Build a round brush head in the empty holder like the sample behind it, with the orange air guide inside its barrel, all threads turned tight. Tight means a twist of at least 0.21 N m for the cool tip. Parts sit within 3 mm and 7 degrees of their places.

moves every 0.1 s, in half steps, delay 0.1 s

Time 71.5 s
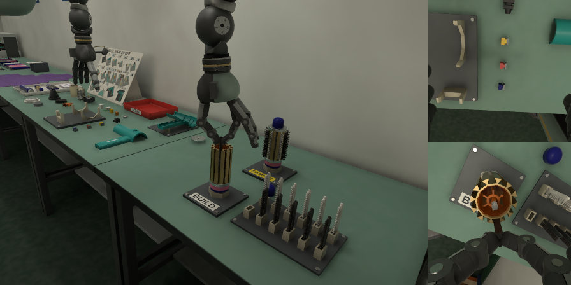C522 R509555399510599497598489483000t500491645i523578645m500507646r477577646e528446343 L381550530501600500571499430126t500576645i523426647m500426647r477426647e332422515

hold
hold
R499498496
Rt500504499m500492497
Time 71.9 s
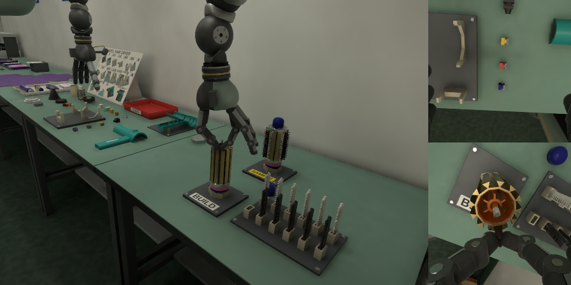C522 R509556399511599498598489483000t500491645i523578645m500507646r477577646e528447343 L381550530501600500571499430126t500576645i523426647m500426647r477426647e332422515

R499502498t500501499m500497499
R499504498t500499500m500501500
hold
Rt500499500m500501500
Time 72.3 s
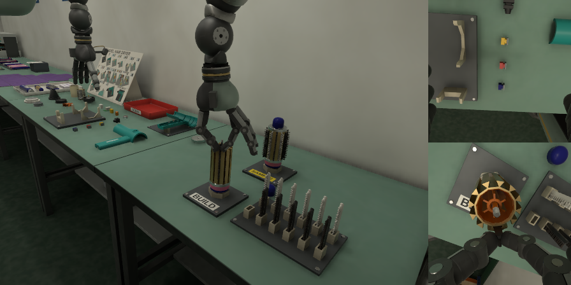C522 R509556399511599498598489483002t500489645i523578645m500509647r477577646e528447344 L381550530501600500571499430126t500576645i523426647m500426647r477426647e332422515

Rm500501500
Rt500497500m500503500
Rt500494500i500508496m500505500r500508496
Rt500495500i500514492m500505500r500514492
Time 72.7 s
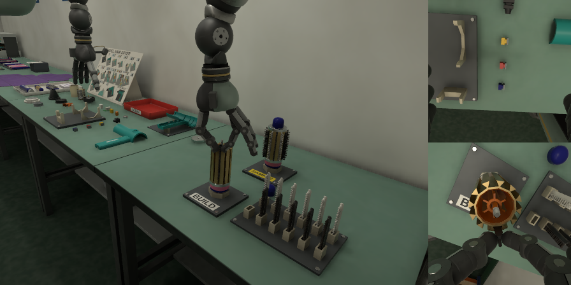C522 R509556399511599498598489483005t500488645i523578645m500510647r477577645e528447343 L381550530501600500571499430126t500576645i523426647m500426647r477426647e332422515

Ri500517489r500514492
Ri500516489r500513491
Ri500511492r500512491
Ri500509494r500510492
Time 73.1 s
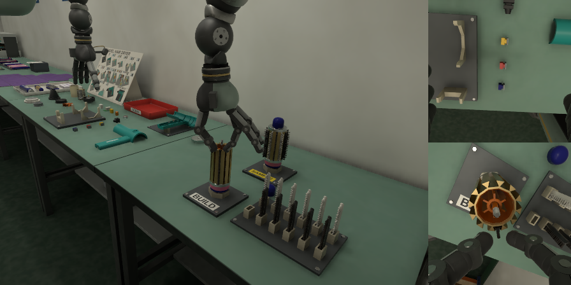C522 R509556399511599498598489483013t500484645i523595635m500515647r477593637e528447343 L381550530501600500571499430126t500576645i523426647m500426647r477426647e332422515

Ri500505496r500507495
Rr500504497
R499488496r500502498
R499468498500504500500i500501499r500501499
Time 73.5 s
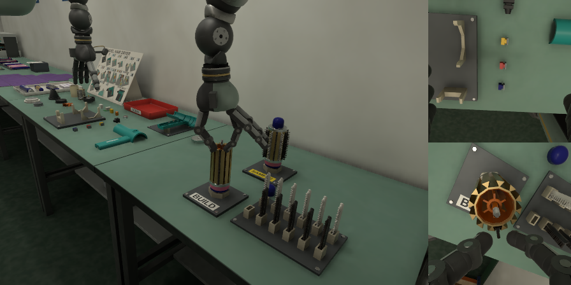C522 R509556399511599497598489483014t500484645i523602630m500515647r477602630e528447343 L381550530501600500571499430126t500576645i523426647m500426647r477426647e332422515

R522460496500514500500e499474488 Le504498501
R557474490500528500500
R589494485500540500500
R607510482501546502500
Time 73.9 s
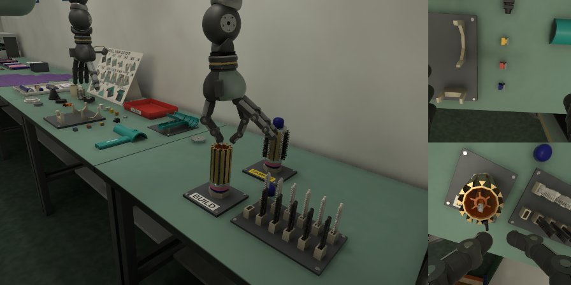C522 R517550398510599496594489469014t500484645i523602629m500515647r477603629e527444338 L381550530501600499571499430126t500576645i523426647m500426647r477426647e332422515

R601530482501548502500
R577554487502548499500
R545562491501540498500
R517552495499528498500
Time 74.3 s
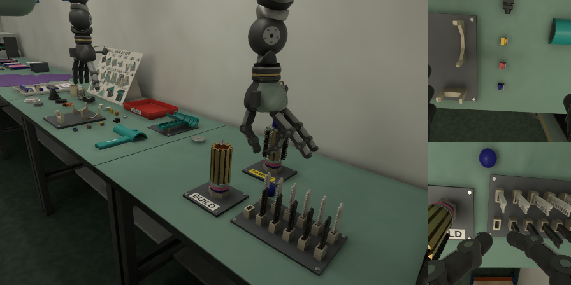C522 R536559395507600494578491438014t500484645i523603629m500515647r477603629e527448338 L381550529500600500571499430126t500576645i523426647m500426647r477426647e332422515

R502532499499514498500
R498512499502506499500
R498502499502502499500
hold
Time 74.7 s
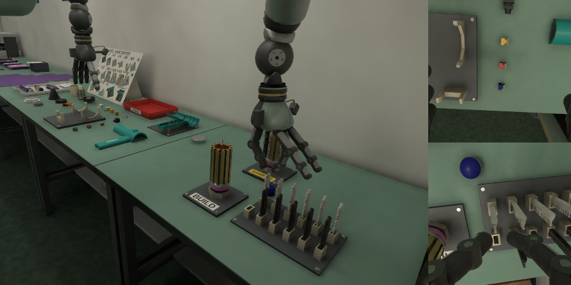C522 R538565395506600493571491430014t500484645i523603629m500515647r477603629e527451339 L381550530501600500571499430126t500576645i523426647m500426647r477426647e332422515

hold
R500512500t500504500m500496500
R498524501500498500500t500505500m500494500
R498528501t500505500
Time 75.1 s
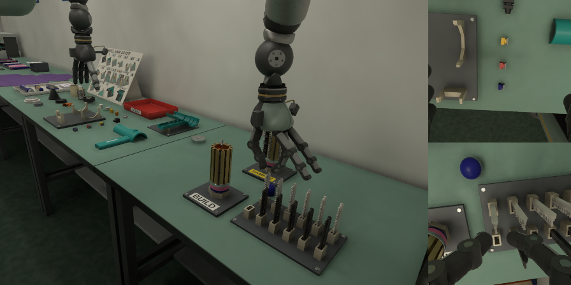C522 R537568395507600493571490431009t500486645i523603629m500512647r477603629e527452340 L381550530501600500571499430126t500576645i523426647m500426647r477426647e332422515

R498524501t500505500m500494500e502508520
R498514499t500505500m500494500
Rt500505500
R499500498t500502499m500496498
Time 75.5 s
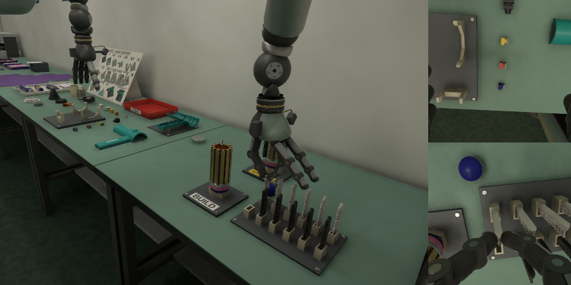C522 R537571395507600493571490431001t500490645i523603629m500508648r477603629e528453342 L381550530500600500571499430126t500576645i523426647m500426647r477426647e332421515

Rt500504497i500496503m500491495r500496503
R499496498t500505497i500494505m500489494r500494505
R499476498t500506497i500494505r500494505
R499452498t500507498i500494505r500494505
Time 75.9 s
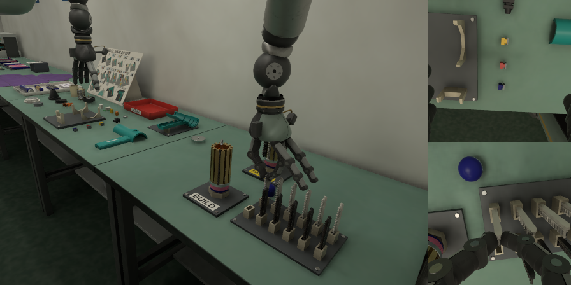C522 R537570395507600493572490431000t500490645i523599632m500507646r477599632e527452342 L381550530500600500571499430126t500576645i523426647m500426647r477426647e332422515

R498430501500498500500i500494505m500490496r500494505
R496412499500496500500i500493505r500493505
R484394502500496500500i500493504r500493504
R466388505500496500500t500506497i500493504m500489495r500493504
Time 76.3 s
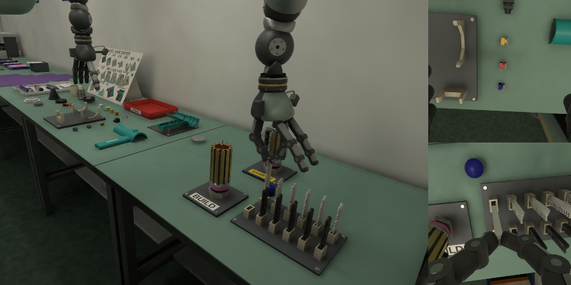C522 R537554395507600494573491432000t500491645i523592638m500507647r477592638e527445335 L381550529500600500571499430126t500576645i523426647m500426647r477426647e332421515

R434404510500496500500i500493504r500493504e496460495
R404432514500494500500i500493504r500493504e499458519
R393462518i500493504r500493504e503462541
R397484517498496501500i500493504r500493504
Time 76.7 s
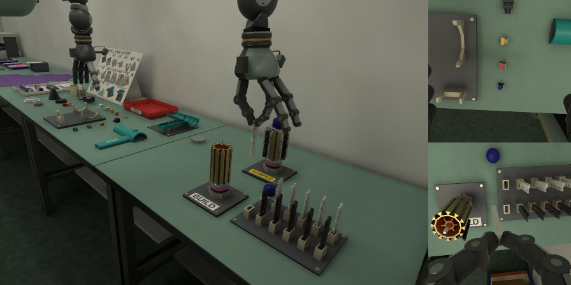C522 R521536398508600495575490435000t500491645i523584642m500507647r477584642e526436337 L381550529501600500571499430126t500576645i523426647m500426647r477426647e332422515

R420498512
R446500507
R473500501
hold
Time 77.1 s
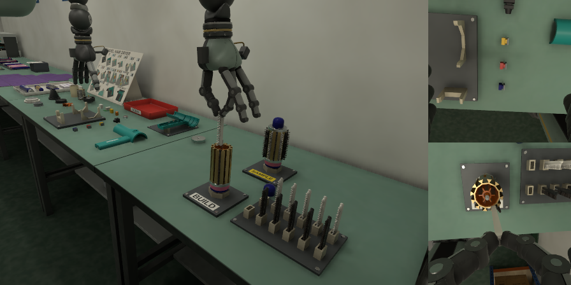C522 R506535401508599494576490436000t500491645i523578645m500507647r477578645e527435344 L381550530501600499571499430126t500576645i523426647m500426647r477426647e332422515

hold
hold
R495508497498498501500
R495514497
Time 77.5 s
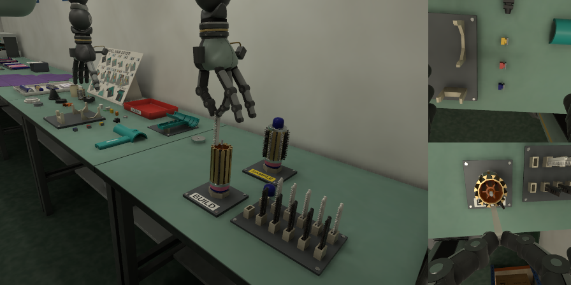C522 R505536401508599493576490436000t500491645i523578645m500507647r477578645e527435345 L381550529501600500571499430126t500576645i523426647m500426647r477426647e332422515

R498518499
R499520498
R498530499
R497540497500500500500
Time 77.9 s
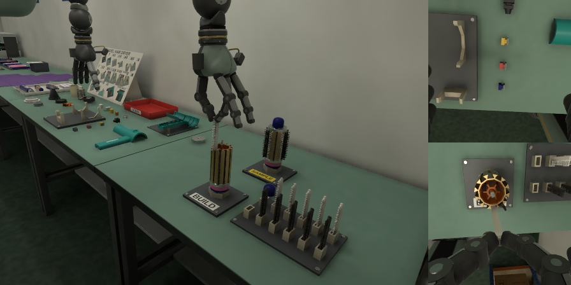C522 R505540401508599493576490436000t500491645i523578645m500507647r477578645e528438347 L381550530501600499571499430126t500576645i523426647m500426647r477426647e332422515

R499552496
R499556498e503526518
R499550498e502522520
R499540498
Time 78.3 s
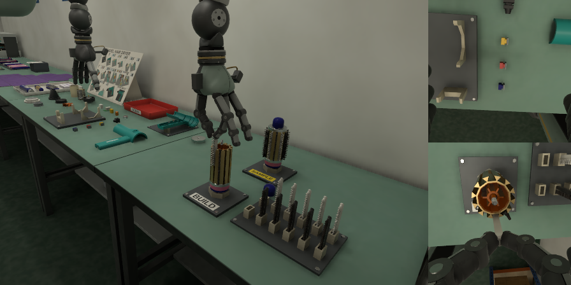C522 R505551401508599492576489436000t500491645i523578645m500507647r477578645e528443350 L381550530501600500571499430126t500576645i523426647m500426647r477426647e332422515

R499522498
hold
hold
R499502496t500505498m500492496
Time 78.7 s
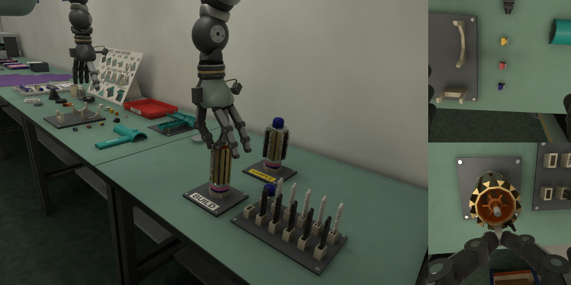C522 R505556401508599493576489436000t500491645i523578645m500507647r477578645e528445351 L381550530501600500571499430126t500576645i523426647m500426647r477426647e332422515

R499504498t500502499m500497499
Rt500499500m500501500
R499500498
Rt500499500m500501500
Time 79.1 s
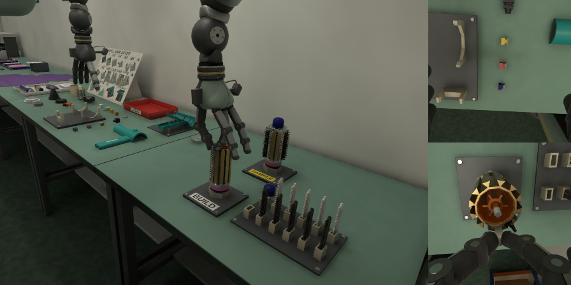C522 R505556401508599493576489436002t500489645i523578645m500509647r477578645e528446351 L381550530501600499571499430126t500576645i523426647m500426647r477426647e332422515

Rt500499500
Rt500497500m500503500
R499490498t500494500i500508496m500506500r500508496
R501470498i500514492r500514492
R513462488500502500500t500496500i500517489r500517489
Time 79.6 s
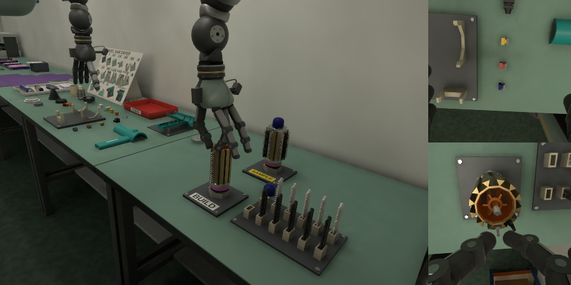C522 R505554401508599493576489436011t500485645i523584643m500513647r477584643e528444350 L381550530501600499571499430126t500576645i523426647m500426647r477426647e332422515

R542482463500504500500i500516489m500502499r500516489
R571506441500506500500i500512491r500512491
R588524428502506499500i500508494r500508494
R589534425502506499500i500505496r500504496
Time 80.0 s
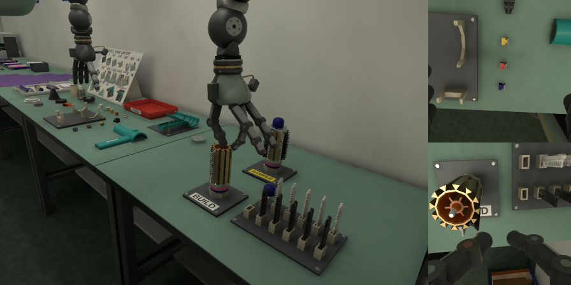C522 R518554390508599493574490434014t500483645i523600632m500515646r477600631e526444334 L381550530501600499571499430126t500576645i523426647m500426647r477426647e332422515

R581538432500506500500
R561540445500506500500r500501499
R536540467
R515532486
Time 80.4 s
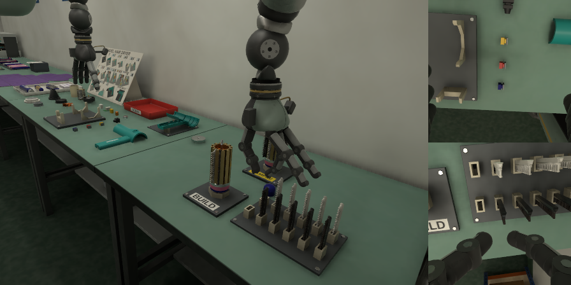C522 R532562379507600493571490431014t500483645i523603629m500515646r477602629e523448324 L381550529501600500571499430126t500576645i523426647m500426647r477426647e332422515

R503516497
hold
R498498499502502499500
R498498499
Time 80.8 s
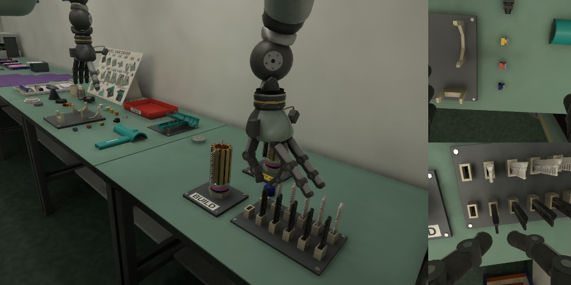C522 R533565378507600493571490430014t500483645i523603629m500515646r477602629e523449324 L381550530500600500571499430126t500576645i523426647m500426647r477426647e332422515

hold
hold
R500512500t500501500
R500526500500498500500t500505500m500496500e503518510
